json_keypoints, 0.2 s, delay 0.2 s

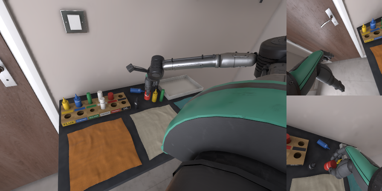R 405 -521 114, 0 0 -100, 61 -79 0, 23, tips 15 27 124, 24 65 126, 6 65 125, -10 42 57, -22 41 51. L 461 64 192, 0 0 -100, -100 0 0, 96, tips 15 12 123, 21 -106 124, 4 -106 125, -13 -107 122, -28 -104 102. Base. Head -50 35. Camera 104 -68 523, 45 -63 -63, -76 -64 8
{"right": {"points": [405.5, -520.4, 233.7, 392.0, -503.7, 113.7, 418.2, -537.9, 113.7], "thumb": [15.4, 26.9, 124.3], "index": [23.8, 64.6, 125.6], "middle": [6.2, 65.4, 125.1], "ring": [-10.1, 41.5, 56.7], "little": [-21.7, 41.3, 51.3]}, "left": {"points": [461.3, 64.0, 312.1, 403.1, 63.9, 192.2, 519.1, 64.0, 192.0], "thumb": [15.1, 12.0, 123.1], "index": [21.1, -105.7, 124.2], "middle": [4.0, -106.2, 125.3], "ring": [-12.5, -106.9, 121.6], "little": [-28.1, -104.4, 102.2]}, "base": [0.0, 0.0, 0.000], "head": [-0.878, 0.618]}

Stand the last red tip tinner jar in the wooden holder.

{"right": {"points": [415.5, -508.5, 291.4, 407.0, -497.6, 171.4, 423.5, -520.3, 171.4], "thumb": [16.4, 37.9, 121.3], "index": [22.9, 59.6, 124.5], "middle": [6.3, 59.8, 123.6], "ring": [-10.1, 42.4, 56.1], "little": [-21.2, 40.9, 51.2]}, "left": {"points": [461.4, 63.8, 311.9, 403.3, 63.7, 191.9, 519.3, 63.8, 191.8]}}
